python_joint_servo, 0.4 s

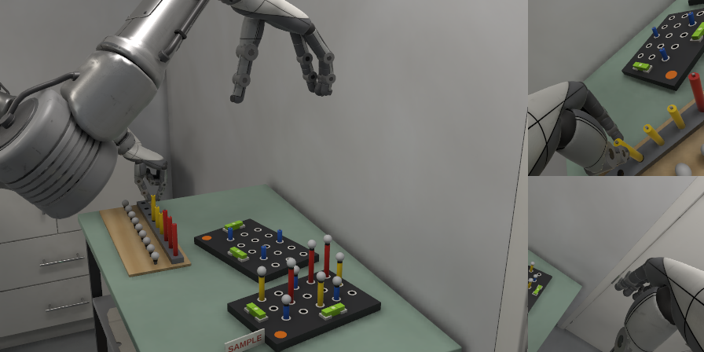R joints 65 91 -20 93 -91 96 -159, 539 -426 564, 0 0 -100, 100 0 0, 104, tips 9 -10 133, 25 112 135, 7 113 135, -11 113 131. L joints 15 74 -41 121 33 -50 53, 555 390 92, 0 0 -100, -99 13 0, 0, tips 17 -38 134, 17 -61 135, 7 -47 75, -11 -44 66. Torso joints 831. Base. Camera 148 -1282 792, 37 86 -36, 92 -40 0
right.servo_j([1.131, 1.580, -0.345, 1.624, -1.588, 1.675, -2.779])
right.gripper.move(0.104)
right.move_thumb(0.009, -0.010, 0.133)
right.move_index(0.025, 0.112, 0.135)
right.move_middle(0.007, 0.113, 0.135)
right.move_ring(-0.011, 0.113, 0.131)
left.servo_j([0.270, 1.286, -0.722, 2.108, 0.577, -0.874, 0.926])
left.gripper.move(0.000)
left.move_thumb(0.017, -0.038, 0.134)
left.move_index(0.017, -0.061, 0.135)
left.move_middle(0.007, -0.047, 0.075)
left.move_ring(-0.011, -0.044, 0.066)
torso.move(0.831)
base.move(0.000, 0.000, 0.000)

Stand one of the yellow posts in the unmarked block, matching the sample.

right.servo_j([1.132, 1.578, -0.347, 1.621, -1.590, 1.675, -2.780])
left.servo_j([0.404, 1.223, -0.746, 2.131, 0.621, -1.016, 0.938])
left.move_thumb(0.017, -0.052, 0.130)
left.move_index(0.019, -0.048, 0.131)
left.move_middle(0.007, -0.047, 0.070)
left.move_ring(-0.011, -0.045, 0.062)
